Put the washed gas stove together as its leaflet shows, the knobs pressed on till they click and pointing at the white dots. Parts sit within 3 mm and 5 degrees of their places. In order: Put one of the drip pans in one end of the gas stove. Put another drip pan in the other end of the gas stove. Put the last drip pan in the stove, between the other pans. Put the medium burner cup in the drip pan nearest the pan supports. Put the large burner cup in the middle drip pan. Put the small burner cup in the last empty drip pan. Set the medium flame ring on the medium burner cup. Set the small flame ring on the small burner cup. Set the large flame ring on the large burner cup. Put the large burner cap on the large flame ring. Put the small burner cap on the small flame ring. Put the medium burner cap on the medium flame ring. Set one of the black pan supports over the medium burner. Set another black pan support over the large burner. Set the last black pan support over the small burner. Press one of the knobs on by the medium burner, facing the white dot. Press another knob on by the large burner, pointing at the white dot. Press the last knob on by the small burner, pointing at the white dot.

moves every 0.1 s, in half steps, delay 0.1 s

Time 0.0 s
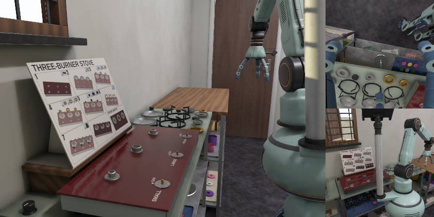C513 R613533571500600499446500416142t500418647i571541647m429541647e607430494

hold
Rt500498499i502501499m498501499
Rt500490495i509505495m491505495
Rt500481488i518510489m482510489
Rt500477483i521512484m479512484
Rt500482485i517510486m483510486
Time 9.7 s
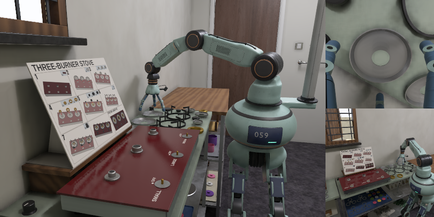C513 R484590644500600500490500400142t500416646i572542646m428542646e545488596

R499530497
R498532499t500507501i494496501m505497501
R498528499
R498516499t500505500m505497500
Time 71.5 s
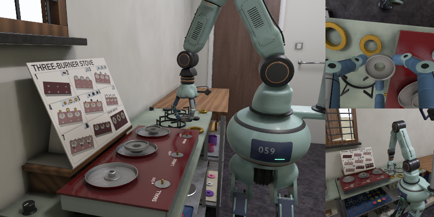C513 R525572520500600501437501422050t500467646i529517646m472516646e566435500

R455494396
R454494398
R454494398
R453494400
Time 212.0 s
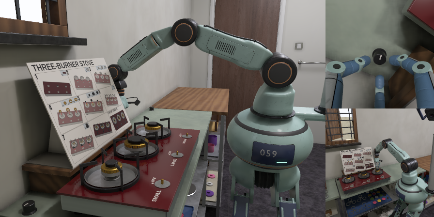C513 R450588532499600495474495404040t500472647i524514647m476514646e523483512

hold
R500512500
R500524500
R500534500
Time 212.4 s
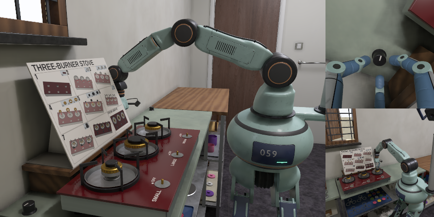C513 R450589532499600495474495404040t500472647i524514647m476514646e523483512

R500534500t500505500i495498500m504498500
R500528500
R500520500t500505500i495497500m504498500
R500508500t500505500i495497500m504498500
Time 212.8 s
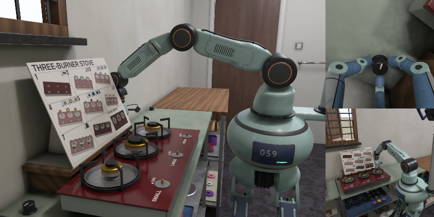C513 R450596532499600495474495404031t500477647i520512647m479512646e521488512

Rt500505500i495497500m504498500
R500500500t500505500i495497500m504498500
Rt500501500i498499499m501499500
Rt500510495i487492493m512493494
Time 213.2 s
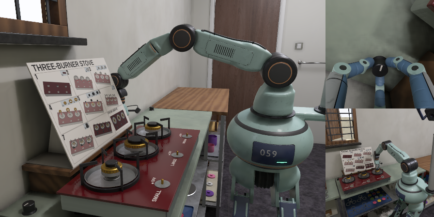C513 R450597532499600495474495404026t500480647i518510648m481511647e521488512

Rt500519489i476486483m523486485
Rt500526485i469482477m531482478
Rt500524487m530483479
Rt500522487i471483479
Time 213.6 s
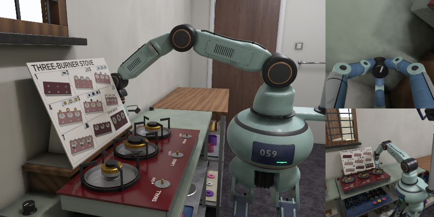C513 R450597532499600495474495404021t500483645i516509646m482510646e521488512

R500494500
R500488500
R500478500
R500468500
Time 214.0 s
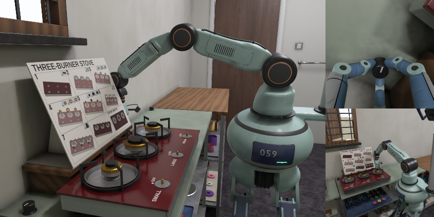C513 R450594532499600495474495404021t500483645i516509646m482510646e522486512

R502458501
R502448501
R500444500
R500442500
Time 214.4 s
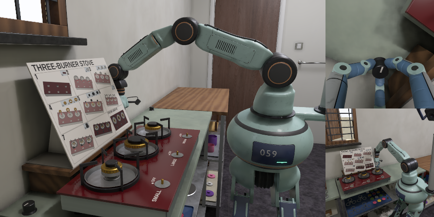C513 R450583532498600495474495404021t500483645i516509646m482510646e524480512

R501442498
R503440497500502500500
R511444494500508500500i470484480m530483479
R520450488501514498500
